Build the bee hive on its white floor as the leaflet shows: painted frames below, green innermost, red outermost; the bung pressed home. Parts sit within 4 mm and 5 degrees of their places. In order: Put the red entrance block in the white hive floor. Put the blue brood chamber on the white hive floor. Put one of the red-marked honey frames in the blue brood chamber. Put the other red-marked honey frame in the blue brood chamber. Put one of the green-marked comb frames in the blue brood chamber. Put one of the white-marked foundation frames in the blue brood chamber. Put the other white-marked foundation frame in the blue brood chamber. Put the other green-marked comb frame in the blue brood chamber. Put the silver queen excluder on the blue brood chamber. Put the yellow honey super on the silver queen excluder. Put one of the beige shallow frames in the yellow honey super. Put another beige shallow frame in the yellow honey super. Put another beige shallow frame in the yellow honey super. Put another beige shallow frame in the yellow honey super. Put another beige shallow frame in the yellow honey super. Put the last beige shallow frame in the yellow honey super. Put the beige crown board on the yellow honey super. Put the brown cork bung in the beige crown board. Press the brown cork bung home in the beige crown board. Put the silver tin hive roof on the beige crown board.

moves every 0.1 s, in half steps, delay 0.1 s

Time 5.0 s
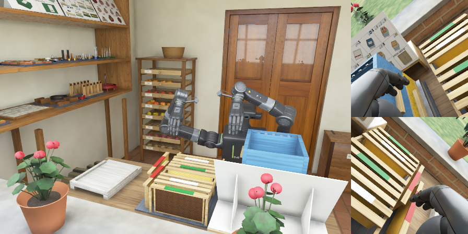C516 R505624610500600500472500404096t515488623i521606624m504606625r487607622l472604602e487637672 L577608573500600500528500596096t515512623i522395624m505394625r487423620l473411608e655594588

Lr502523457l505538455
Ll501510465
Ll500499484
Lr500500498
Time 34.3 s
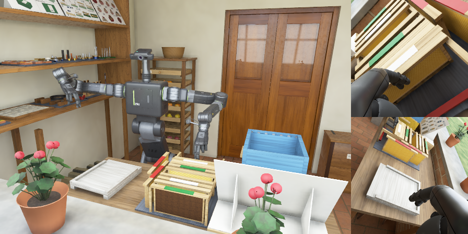C516 R333596654500600500578500438096t515488623i523606624m506606625r490540566l479539560e311580735 L538658600509599509534489593096t515512623i523394624m506394625r490460567l479461560e580592685

Le501470490
Le501472490
Le501474490
Re502496502 Le499472492
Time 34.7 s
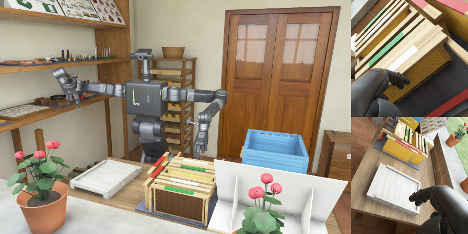C516 R333596654500600500578500438096t515488623i523606624m506606625r490540566l479539560e311580735 L538658600509599509534489593096t515512623i523394624m506394625r490460567l479461560e580586683

Le497472492
Le497474490
Le497476490
Le497474490
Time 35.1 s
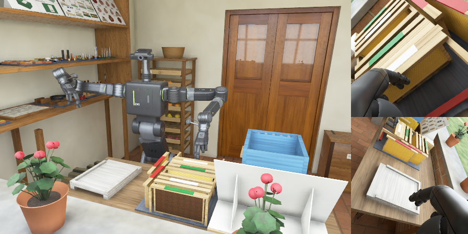C516 R333596654500600500578500438096t515488623i523606624m506606625r490540566l479539560e311580735 L538658600509599509534489593096t515512623i523394624m506394625r490460567l479461560e580581682

hold
hold
hold
hold
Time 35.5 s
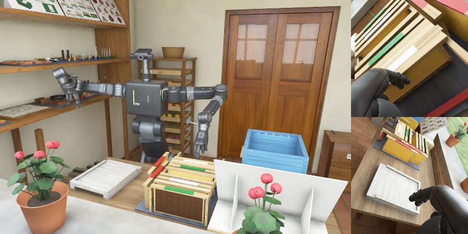C516 R333596654500600500578500438096t515488623i523606624m506606625r490540566l479539560e311580735 L537658600509599509534489593096t515512623i523394624m506394625r490460567l479461560e579579681

hold
L494498501t500495501i500508501m500506500
L486498502498500502500t500490501i500514501m500511500
L470498503495502507500t500489501i501514500m500513500
L460498506495500509500t500487500i501511500m500513500
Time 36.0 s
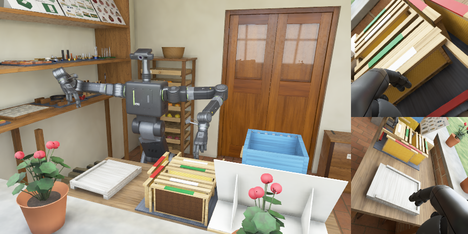C516 R333596654500600500578500438096t515488623i523606624m506606625r490540566l479539560e311580735 L535658600507599507534491593082t515503624i523408625m506404625r490460567l479461560e579579681

L457502509495500509500t500488500i500512500m500512500
L462510506497500506500t500488500i500513500m500512500
L474518505496500504500t500487500i500512500m500512500
L488526501t500488500i500512500m500512500
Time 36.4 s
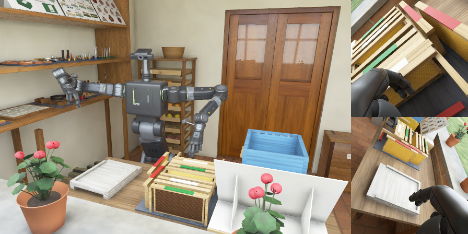C516 R333596654500600500578500438096t515488623i523606624m506606625r490540566l479539560e311580735 L528659602503600504535495594052t515488624i524423625m506419625r490460567l479461560e579580679

L496530500t500490500i500505500m500511500
L500532498t500492500i500504500m500505500
L500532498t500498500i500502500m500504500
L500532500t500497500
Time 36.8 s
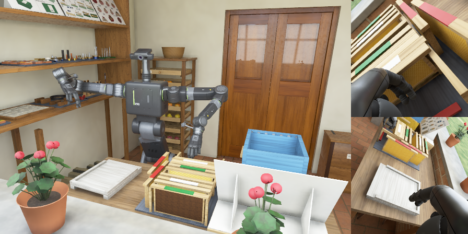C516 R333596654500600500578500438096t515488623i523606624m506606625r490540566l479539560e311580735 L527665602502600504535495594033t515478624i524430625m506429625r490460567l479461560e579581677

L500532500t501489498i499506499m500506499r500500498l500500499
L500532500t500499500i500501500m500501500r500500499l500501500
L500530498t500501500i500499500m500499500l500501500
L500530500l500500501
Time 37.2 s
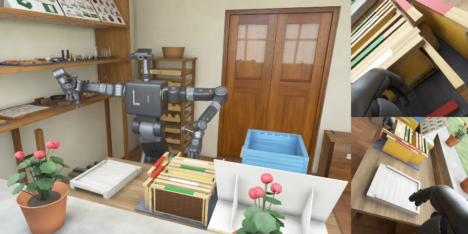C516 R333596654500600500578500438096t515488623i523606624m506606625r490540566l479539560e311580735 L527672602502600504534495594027t515474624i523432625m506432625r490460566l479462560e578582674

L500530500
L500532500
L500532498
L498532498
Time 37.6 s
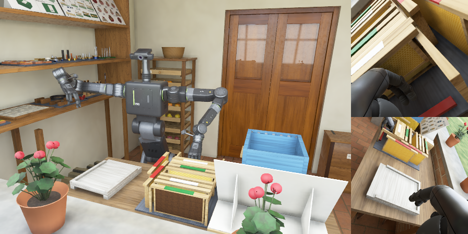C516 R333596654500600500578500438096t515488623i523606624m506606625r490540566l479539560e311580735 L527678602502600504535496594030t515476624i524431625m506431625r490460566l478461560e577584671

L500532500
L500530500
L500528500
L500524498
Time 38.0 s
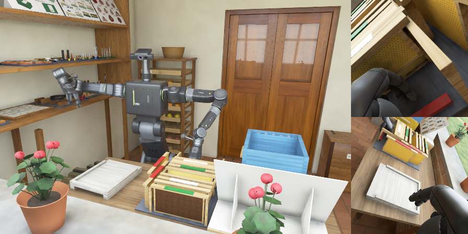C516 R333596654500600500578500438096t515488623i523606624m506606625r490540566l479539560e311580735 L527684602502600504535495594030t515476624i524431625m506431625r490460566l478461560e576586667

L500518500
L500510500
L500504500
hold
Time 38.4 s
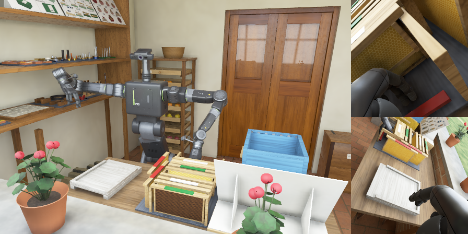C516 R333596654500600500578500438096t515488623i523606624m506606625r490540566l479539560e311580735 L527687602502600504534496594030t515476624i524431625m506431625r490460566l478461560e576587666

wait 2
L500502498
L500508498
L500514500500500502500
L498518500
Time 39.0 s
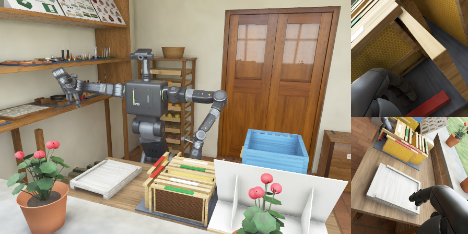C516 R333596654500600500578500438096t515488623i523606624m506606625r490540566l479539560e311580735 L527688601502600504535496594030t515476624i524431625m506431625r490460566l478461560e576587665

L500518500
L500518498
L500514500
L500514502
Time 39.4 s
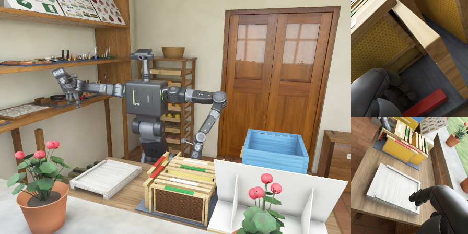C516 R333596654500600500578500438096t515488623i523606624m506606625r490540566l479539560e311580735 L527691601501600503535496594029t515476624i523433625m506431625r490460566l478461560e575588663

L500514502
Li501497501m501499501
Lm501498501
Li501496502
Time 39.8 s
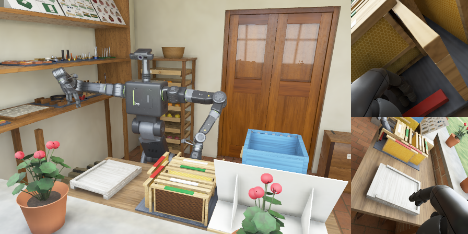C516 R333596654500600500578500438096t515488623i523606624m506606625r490540566l479539560e311580735 L527691601501600503534497594028t515476624i524433624m506432624r490460566l478461560e575589663

L500514504504502500500i501495502m500497502
hold
Li501494502m500497502
Li501493502m500496502
L500512504
L500508502i501492502
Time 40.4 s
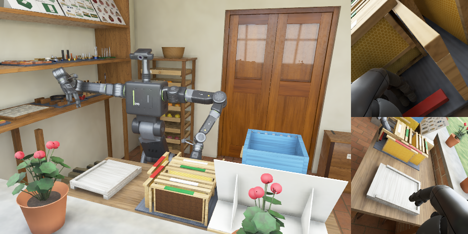C516 R333596654500600500578500438096t515488623i523606624m506606625r490540566l479539560e311580735 L527691601500600502535497594029t515476624i523433625m506431625r490460566l478461560e575588663

L500504504
L502500504m501497501
L503500506
L501500506i501494500
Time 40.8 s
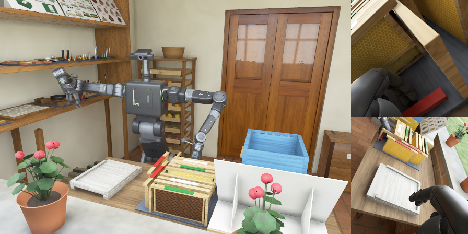C516 R333596654500600500578500438096t515488623i523606624m506606625r490540566l479539560e311580735 L528690602501600504535496594032t515476624i524429627m507428626r490460566l478461560e575588664

Li501496500
Lm500501500
Li500503499
Li500504499m499502499
Li499504499m499503499
Lt500498500i499504499m499505499
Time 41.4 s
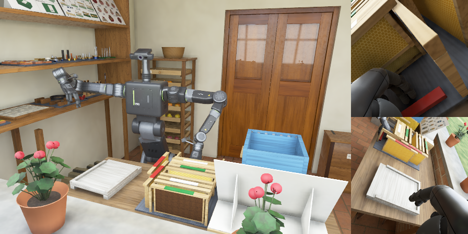C516 R333596654500600500578500438096t515488623i523606624m506606625r490540566l479539560e311580735 L527690603501600504535496594032t515476624i524429626m506429626r490460566l478461560e575588664

L502500500t500496500i499506500m500506500
Lm500505500
Lt499497500i500504500m500505500
Lt499497500i500505500m500505500
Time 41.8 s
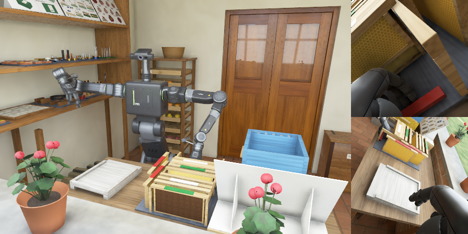C516 R333596654500600500578500438096t515488623i523606624m506606625r490540566l479539560e311580735 L528691603501600504535496594023t516473624i523434626m506435625r490460566l478461560e575588665

Lt500497500i500505500m500505500
Lt500496500i500505500m500505500
Lt500496500i500506500m500506500
Lt500501500i500504500m500500499
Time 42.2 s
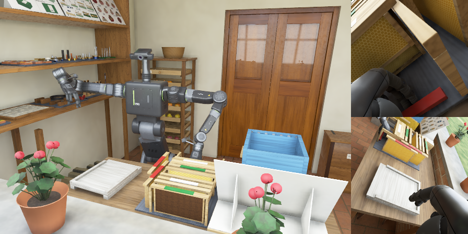C516 R333596654500600500578500438096t515488623i523606624m506606625r490540566l479539560e311580735 L528691603501600504535496594016t515470624i524439626m506439626r490460566l478461560e575588665

Lt501494498i500503499m500503498l500500499
Lt501486496i499505498m500506497r500500497l501500497
Lt502481494i499507497m500508497
Lr500500497l501499497
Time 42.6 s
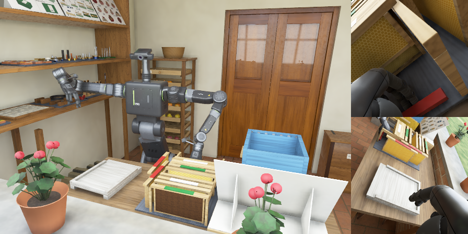C516 R333596654500600500578500438096t515488623i523606624m506606625r490540566l479539560e311580735 L528691603501600504535496594014t515469624i524441626m506441625r490460564l479461558e575588665

Li498508497m499508497r500500497l501499497
hold
Lr500500497l500500498
Lr500499497l500500498
